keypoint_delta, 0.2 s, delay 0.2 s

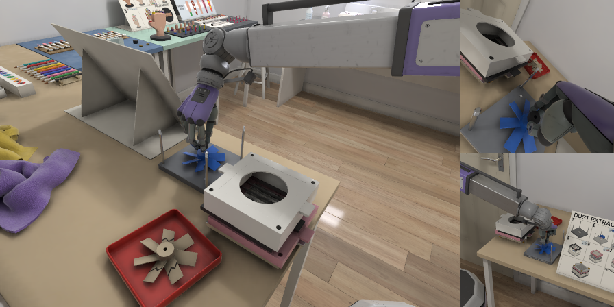R -49 384 575, 0 100 0, -44 0 -90, 17, tips 15 29 122, 23 61 123, 6 61 123, -8 29 64, -17 31 56. Base. Camera 1216, 3 58 81, 100 -5 0

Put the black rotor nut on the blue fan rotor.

R499509501494500486507500512t503520492i498489497m499490496r500500499l500500501 B500500500
